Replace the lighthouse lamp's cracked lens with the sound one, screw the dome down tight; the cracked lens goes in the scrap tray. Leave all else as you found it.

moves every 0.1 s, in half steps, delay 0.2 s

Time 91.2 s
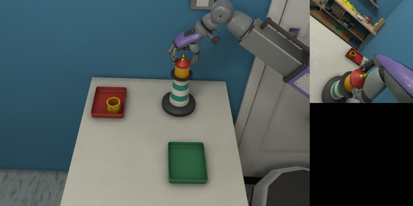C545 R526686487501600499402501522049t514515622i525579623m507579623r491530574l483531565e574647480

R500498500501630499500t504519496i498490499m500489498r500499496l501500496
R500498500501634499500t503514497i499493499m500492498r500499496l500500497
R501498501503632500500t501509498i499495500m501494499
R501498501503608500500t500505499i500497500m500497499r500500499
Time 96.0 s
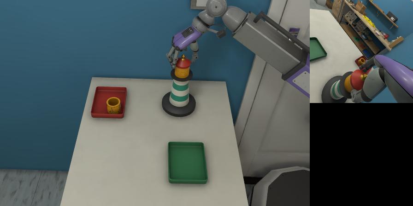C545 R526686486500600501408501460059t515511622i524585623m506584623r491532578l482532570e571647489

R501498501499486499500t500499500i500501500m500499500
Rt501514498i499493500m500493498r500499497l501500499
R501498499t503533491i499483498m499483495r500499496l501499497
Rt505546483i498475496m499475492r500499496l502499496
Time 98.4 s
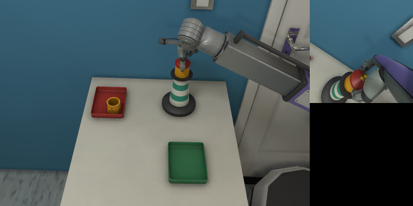C545 R526686487500600500507500600055t514511622i524581623m506581623r492529567l483531558e549646456

R503498500499370501500t500497500m500506500r500500505l499501505
R503498500500368503500m500503500r500500505l500500506
R501498501500368503500r499502507l499501507
R501498501500368503500r499503506l500501506
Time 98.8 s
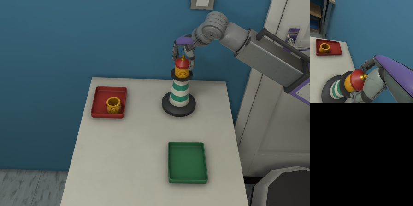C545 R526686487501600499431501572065t515507622i524587623m506587623r492529571l482531561e567647462

R501498501497368503500t500504500i500498500m500498500l500501507
R500498500497368503500t500506500i500495500m500495500r500501502
R501498501497376503500i500492500
R501496501499410501500i500496500m500495500
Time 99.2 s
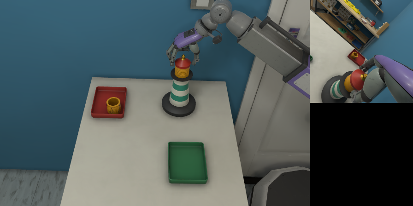C545 R526686486501600501400501491062t515509622i524586623m506586623r491531578l482532569e574647481

R501496501497448500500t500497500i500496500m500495500
R501498499499478499500t500498500i500501500m500498500
Rt501518497i499491500m500491498r500499497l500500499
Rt503537490i498481498m500482495r500499496l501499497
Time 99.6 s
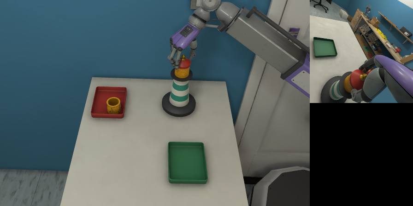C545 R526686486500600500420500440055t515510622i524581623m506581623r491532579l482532570e567646495

Rt505546482i498474495m500476492r500499496l502499496
Rr500499496l502499496
R501498501500504500500t505546481i498473494m499473491r500499496l502499496
R500498500500510500500t504544483i497474495m499474492r500499496l501499496
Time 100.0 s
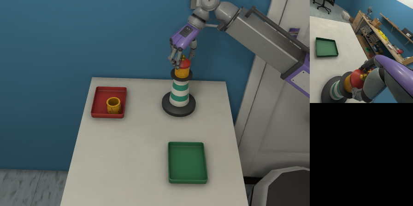C545 R526686486500600500421500439049t515515622i524579623m506579623r491531575l483531566e566646496

R500498500500520500500t504539486i497477496m499478493r500499496l501499496
R501498501499528501500t503531490i497482497m500483495r500499496
R501498501499536501500t504523494i498487498m500487497r500499496l500500498
R501498501500544500500t504516496i498490499m500490498r500499496l500500498
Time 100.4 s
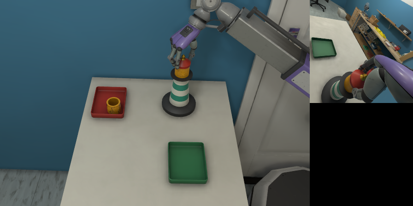C545 R526686486501600500415501447049t514515622i525578623m506579623r492529571l484530561e567646495

R501498499500494500500t503511498i498493500m500492499r500499496l500501499
R501498499r500500496l500501499
Rr500500496l500501499
Rt498512498l500501499
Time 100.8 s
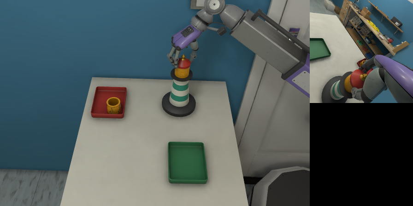C545 R526686486501600500411500454051t516514622i524579623m506580623r492528568l483530558e570647492

hold
Rt498518497i499489499m500490498r500501498l501500501
R503498500500510500500t500531491i499483497m500483495l501500502
R503498500500520500500t501536489i498480497m500480494
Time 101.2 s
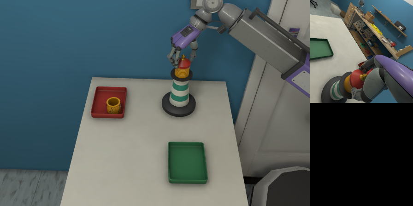C545 R526686486500600500412500452051t517513622i524579623m506579623r492528565l483531557e569647494

R503498500500526500500t501534490i498482498m500482495l500500501
R501498501500526500500t503531491i498484498m500483495r500500498
Rt503528492i498485498m500484495
Rt502525494i498486499m500486497l501500500
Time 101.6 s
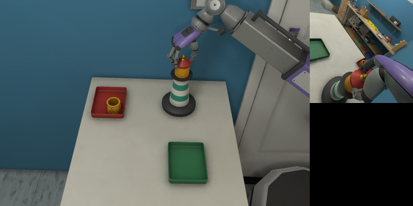C545 R526686486500600499407500464049t514514622i524578623m506579623r492529565l483531557e570647491

R501498501501502501500t502522495i498488499m500488497
Rt502520496i498489499
hold
Rt502526493i498485498m499484496
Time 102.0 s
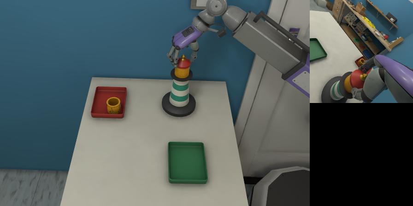C545 R526686486500600500405500469050t515514622i525579623m507579623r492529565l483531557e572647490

R503498500500504500500t502525494i498486498m499485496
R503498500500510500500t502524494
R501498501500518500500t502523495i498487499m500486497
R501498501500528500500
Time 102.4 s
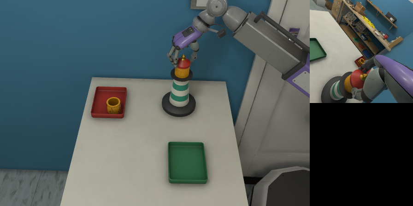C545 R526686486500600500404500470050t515514622i524579623m506579623r492529564l483531557e572647489

R501498501500536500500
R501498501501544501500
R501498501501548501500
R503498500500550500500t502522495m500487497
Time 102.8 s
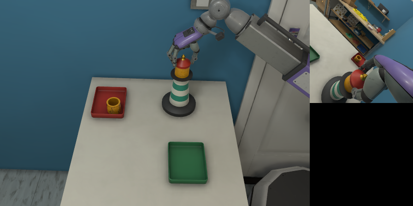C545 R526686486500600500401500490050t515514622i524579623m506579623r492529564l483531557e573647485

R503498500500550500500
R501498501500550500500
R501498501500550500500t504520496i497489499m499487497
R503498500500494500500t505519496m499488497
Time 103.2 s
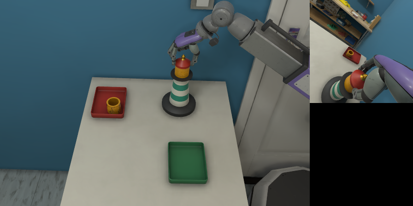C545 R526686486500600500403500523050t513514622i525578623m507580623r492529564l483531557e575647477

R503498500t506519496
Rt506519496
hold
hold
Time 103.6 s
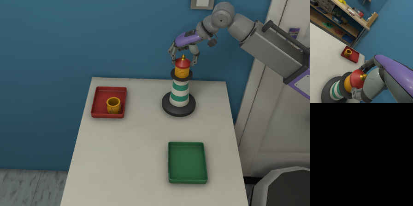C545 R526686487500600500403500525050t517514622i524579623m506579623r492529564l483531557e575648476

R501498499500514500500t501523495i499486499m500487497
R501498499500528500500t502535489i498480497m500480494l500500501
R501498499500524500500t503537488i498479496m500479494
Rt506535489i497481497m499480494
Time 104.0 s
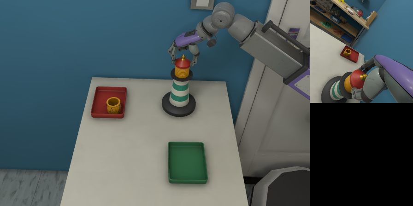C545 R526686486500600499405500530050t515514622i524578623m506579623r492529564l483531557e575647475

Rt508530492i497484498m499483496l501500500
Rt508527493i497486498m499485496
R503498503t508522495i498488499m500487497
Rt504511499i499494500m500493499
R504498502500504500500t499500500i500499500m500499500r500500501l500500501
Rt499500500i499500500m499500500r500500501
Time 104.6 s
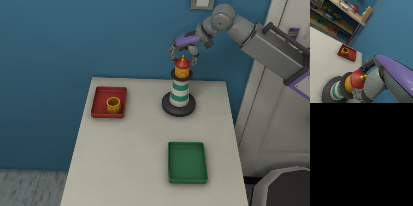C545 R526686486500600499407500537050t513514622i525578623m507580623r492529564l483531556e574647473

R504498502500504500500t499500500i499500500m499500500r499500500
Rt500499500i499500500m499500500r500500499
Ri499500500m500501500
R503486500t501496500i500504500m500504500r501500500
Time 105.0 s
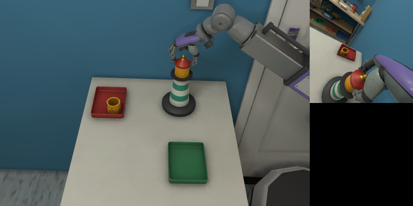C545 R526686486500600499408500538054t512512622i525580623m506582623r492529565l483531557e574647473

R503466500500498500500t502494499i499508499m500508499r500500504l500499505
R504436499501494501500t502492500i499511499m500510500r499502509l500501509
R507408499501492501500t502491500i499510499m500510500l500501506
R526400492500490500500t502490500i500509498m500510500r499501506l500501503
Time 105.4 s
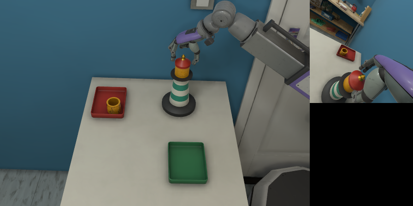C545 R526682486500600499407500538065t513508622i524587623m506588623r493529568l483530560e574645473

R553412483499490499500t501490500i500508498m500510500r499501503l500501502
R570438478500492500500t501490500i500509498m500509500r500501504l500501506
R566464480500494500500
R544484486
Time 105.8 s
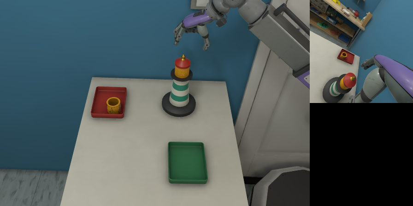C545 R533664484500600500405500532090t515495622i524599621m506601623r491531576l482531565e578630473

R521494494
hold
hold
hold
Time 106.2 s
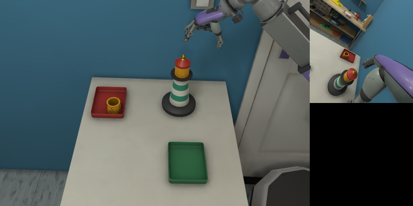C545 R540661482499600500405500530093t515490622i524603619m506605623r492531578l482532570e587626471

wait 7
R503498500
hold
hold
hold
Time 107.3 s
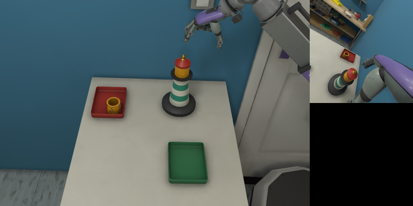C545 R540661482500600500405500530093t515490622i524603619m506605623r492531578l482532570e587626471

hold
hold
hold
hold
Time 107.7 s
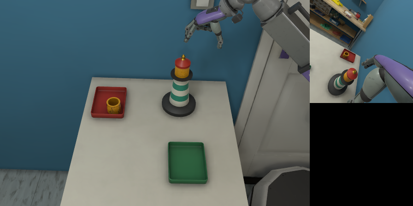C545 R540661482500600500405500530093t515490622i524603619m506605623r492531578l482532570e587626471

done
